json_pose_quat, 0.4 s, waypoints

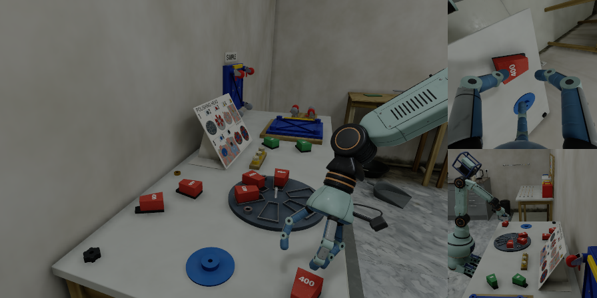R 367 125 100, 22 52 -83, 73 47 49, 67, tips 0 -34 147, 28 16 146, -51 29 147. Base. Camera 396 573 499, 31 -88 -36, -94 -34 0
{"arm": {"position": [0.367, 0.125, 0.100], "rotation": [0.013, -0.420, -0.858, -0.295], "gripper": 0.067, "thumb": [0.000, -0.034, 0.147], "index": [0.028, 0.016, 0.146], "middle": [-0.051, 0.029, 0.147]}, "base": [0.000, 0.000, 0.000]}

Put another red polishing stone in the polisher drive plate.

{"arm": {"position": [0.352, 0.146, 0.083], "rotation": [0.025, -0.400, -0.869, -0.290], "thumb": [0.000, -0.035, 0.146], "middle": [-0.051, 0.030, 0.147]}}
